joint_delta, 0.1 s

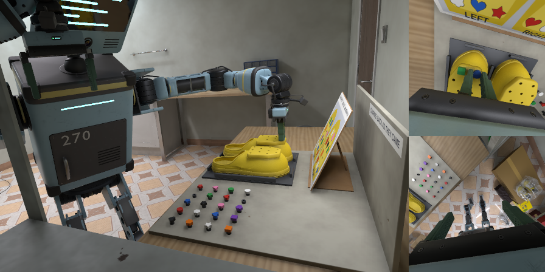R joints 140 26 -72 95 -63 115 -101, 418 -107 406, 0 0 -100, 0 -100 0, 110. L joints 125 76 -104 76 -87 85 -151, 478 602 120, 2 1 -100, 49 -87 0, 18. Torso joints 422. Base. Camera 1091 -239 440, -77 58 -28, 62 78 -10

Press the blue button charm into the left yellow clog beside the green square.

R502500501500501501501500 L502502503504501510502482 B500500500
